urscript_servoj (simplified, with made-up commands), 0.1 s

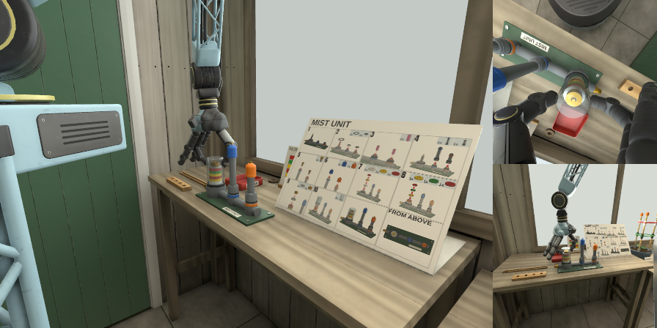R joints 42 40 37 125 -55 34 -39, 566 -117 122, -2 -8 -100, 22 97 -8, 53, tips 0 -41 168, 30 119 162, 0 35 163, -30 119 162. Torso joints 545. Camera -216 -461 312, 93 28 -23, 28 -96 -1
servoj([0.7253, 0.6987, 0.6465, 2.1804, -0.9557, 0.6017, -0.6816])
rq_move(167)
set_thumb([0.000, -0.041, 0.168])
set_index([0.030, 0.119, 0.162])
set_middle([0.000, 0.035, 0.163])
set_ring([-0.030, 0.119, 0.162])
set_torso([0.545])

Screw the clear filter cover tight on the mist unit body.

servoj([0.7162, 0.6973, 0.6349, 2.1720, -0.9230, 0.6060, -0.5731])
rq_move(193)
set_thumb([0.000, -0.030, 0.162])
set_index([0.030, 0.110, 0.168])
set_middle([0.000, 0.020, 0.156])
set_ring([-0.030, 0.111, 0.168])
